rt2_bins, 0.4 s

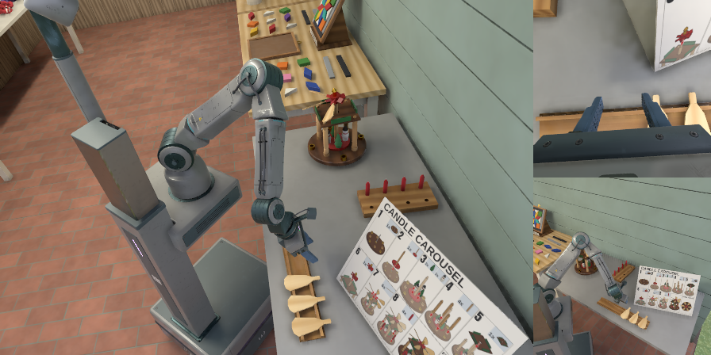R 75 -484 70, 32 -32 -89, -70 -71 0, 58. Base. Camera -479 -923 1027, 52 53 -67, 61 -78 -14

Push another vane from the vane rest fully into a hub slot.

0 128 128 128 128 128 128 121 65 128 126
